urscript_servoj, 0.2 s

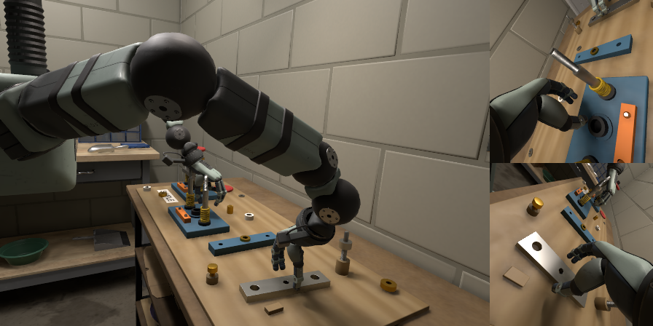R joints 121 56 26 78 28 -54 -134, 478 -376 43, 1 0 -100, 13 99 0, 54, tips 12 6 105, 20 72 106, 5 73 106, -8 34 55. L joints 111 19 65 116 45 21 -33, 456 -21 78, 1 -2 -100, -80 59 -2, 34, tips 13 -16 104, 20 -62 106, 5 -62 105, -9 -34 54. Torso joints 737. Base. Camera 146 -787 353, 47 86 -19, 88 -47 6
servoj([2.1195, 0.9784, 0.4557, 1.3656, 0.4896, -0.9430, -2.3425]) # right
rq_move(85) # right
set_thumb([0.012, 0.006, 0.105]) # right
set_index([0.020, 0.072, 0.106]) # right
set_middle([0.005, 0.073, 0.106]) # right
set_ring([-0.008, 0.034, 0.055]) # right
servoj([1.9459, 0.3260, 1.1377, 2.0171, 0.7814, 0.3692, -0.5831]) # left
rq_move(148) # left
set_thumb([0.013, -0.016, 0.104]) # left
set_index([0.020, -0.062, 0.106]) # left
set_middle([0.005, -0.062, 0.105]) # left
set_ring([-0.009, -0.034, 0.054]) # left
set_torso([0.737])
set_base([0.000, 0.000, 0.0000])

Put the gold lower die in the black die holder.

servoj([2.1211, 0.9783, 0.4560, 1.3684, 0.4906, -0.9410, -2.3417]) # right
rq_move(84) # right
set_index([0.020, 0.073, 0.106]) # right
set_ring([-0.008, 0.034, 0.054]) # right
servoj([1.9200, 0.3064, 1.1153, 1.8835, 0.7445, 0.3218, -0.6451]) # left
rq_move(151) # left
set_thumb([0.013, -0.017, 0.104]) # left
set_ring([-0.009, -0.034, 0.055]) # left
set_base([0.000, 0.000, 0.0001])
